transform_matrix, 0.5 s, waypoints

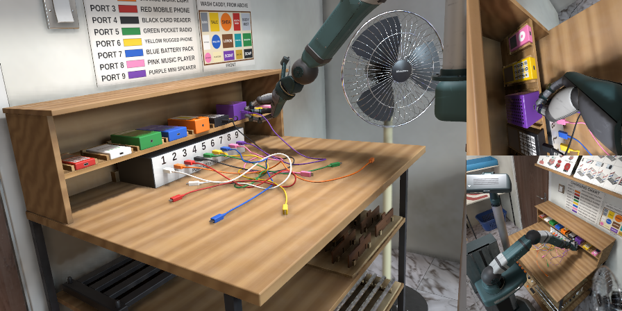R 77 790 921, -37 92 -14, 54 9 -83, 0, tips 16 43 122, 23 50 122, 1 56 125. Base. Camera -987 6 1117, 75 61 -25, 61 -79 -8
matrix: 0.751 0.543 -0.374 0.077 0.391 0.091 0.916 0.790 0.532 -0.835 -0.144 0.921; gripper: 0.000; thumb: 0.016 0.043 0.122; index: 0.023 0.050 0.122; middle: 0.001 0.056 0.125
base: 0.000 0.000 0.000

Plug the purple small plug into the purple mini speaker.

matrix: 0.754 0.538 -0.376 0.077 0.390 0.094 0.916 0.803 0.528 -0.838 -0.139 0.921; thumb: 0.019 0.067 0.109; index: 0.021 0.044 0.119; middle: 0.005 0.040 0.117
